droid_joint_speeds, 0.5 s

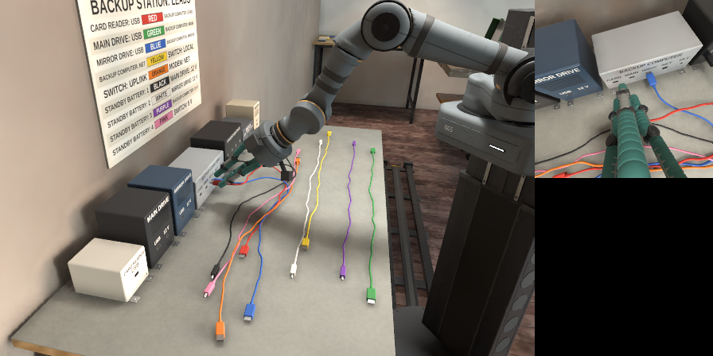R joints -54 93 65 88 8 -25 -25, 641 -272 86, 57 -48 -67, -29 -88 38, 20. Torso joints 831. Base. Camera 900 618 552, -35 -82 -45, -92 39 1

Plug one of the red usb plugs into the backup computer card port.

[0.07, -0.12, 0.17, -0.14, 0.10, -0.04, -0.04, 0.92, 0.000, 0.000, 0.000, 0.000]
